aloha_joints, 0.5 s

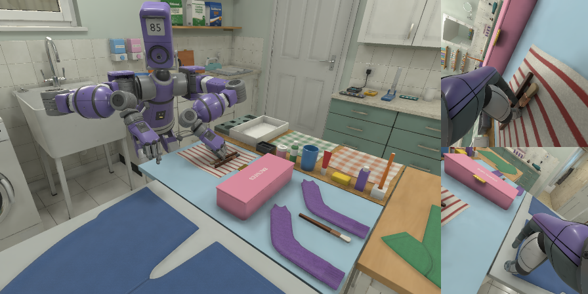R joints 132 64 -88 112 74 -62 38, 569 -209 102, 3 6 -100, 96 27 5, 17, tips 15 24 125, 15 69 126, 7 43 74, -10 40 66. L joints 130 17 -105 102 53 -109 88, 545 89 17, -6 50 -86, -97 -25 -7, 2, tips 14 -35 124, 16 -60 125, 7 -44 66, -10 -42 58. Torso joints 272. Base. Camera 1348 -424 542, -76 48 -45, 52 85 3
[2.270, 0.290, -1.827, 1.784, 0.932, -1.905, 1.541, 0.02, 0.014, -0.035, 0.124, 0.016, -0.060, 0.125, 0.007, -0.044, 0.066, -0.010, -0.042, 0.058, 2.307, 1.109, -1.536, 1.955, 1.300, -1.080, 0.670, 0.18, 0.015, 0.024, 0.125, 0.015, 0.069, 0.126, 0.007, 0.043, 0.074, -0.010, 0.040, 0.066, 0.272, 0.000, 0.000, 0.000]

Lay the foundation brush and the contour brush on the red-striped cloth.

[2.337, 0.279, -1.866, 1.802, 0.998, -1.883, 1.570, 0.04, 0.014, -0.034, 0.124, 0.016, -0.061, 0.125, 0.007, -0.044, 0.065, -0.010, -0.042, 0.058, 2.310, 1.109, -1.535, 1.956, 1.302, -1.083, 0.670, 0.18, 0.015, 0.024, 0.125, 0.015, 0.069, 0.126, 0.007, 0.043, 0.074, -0.010, 0.040, 0.065, 0.271, 0.000, 0.000, -0.001]
